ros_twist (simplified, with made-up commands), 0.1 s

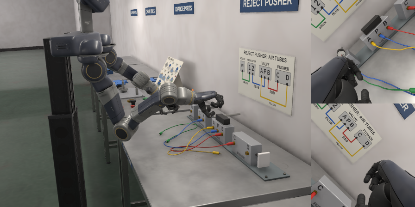R 590 -282 228, 61 0 -79, 75 31 59, 14, tips 17 26 106, 17 67 107, 6 44 75, -10 40 66, -22 39 59. L 412 78 119, 12 2 -99, -99 -4 -12, 11, tips 17 -28 107, 17 -65 108, 7 -44 74, -10 -40 66, -21 -39 60. Base. Camera 293 -1635 631, 3 97 -25, 100 -4 -4

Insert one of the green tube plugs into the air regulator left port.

right_twist: {linear: {x: 0.000, y: 0.000, z: 0.000}, angular: {x: 0.00, y: 0.00, z: 0.00}}
right_gripper: {position: 0.014}
right_thumb: {thumb_x: 0.000, thumb_y: 0.000, thumb_z: 0.000}
right_index: {index_x: 0.000, index_y: 0.000, index_z: 0.000}
right_middle: {middle_x: 0.000, middle_y: 0.000, middle_z: 0.000}
right_ring: {ring_x: 0.000, ring_y: 0.000, ring_z: 0.000}
right_little: {little_x: 0.000, little_y: 0.000, little_z: 0.000}
left_twist: {linear: {x: -0.042, y: -0.159, z: -0.112}, angular: {x: 0.07, y: 0.27, z: -0.89}}
left_gripper: {position: 0.011}
left_thumb: {thumb_x: 0.000, thumb_y: 0.000, thumb_z: 0.000}
left_index: {index_x: 0.000, index_y: 0.000, index_z: 0.000}
left_middle: {middle_x: 0.000, middle_y: 0.000, middle_z: 0.000}
left_ring: {ring_x: 0.000, ring_y: 0.000, ring_z: 0.000}
left_little: {little_x: 0.000, little_y: 0.000, little_z: 0.000}
cmd_vel: {linear: {x: 0.000, y: 0.000}, angular: {z: 0.00}}
